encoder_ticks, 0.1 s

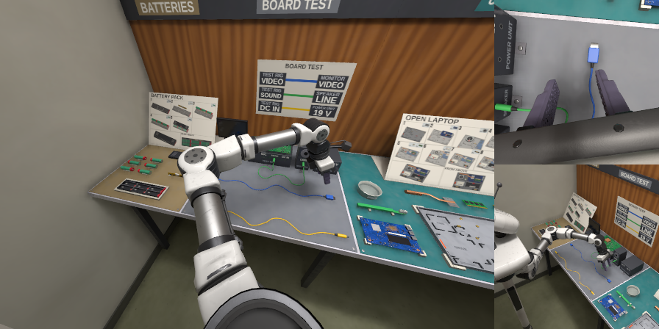R joints -41 96 85 100 78 70 13, 774 -173 103, 13 -39 -91, -95 -31 0, 48. Torso joints 560. Base. Camera 253 19 558, 74 17 -65, 22 -98 0
1586,3142,3015,3183,2931,2847,2195,48,560,0,0,2048

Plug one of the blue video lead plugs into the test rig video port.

1633,3107,3020,3160,2909,2864,2327,48,560,0,0,2048
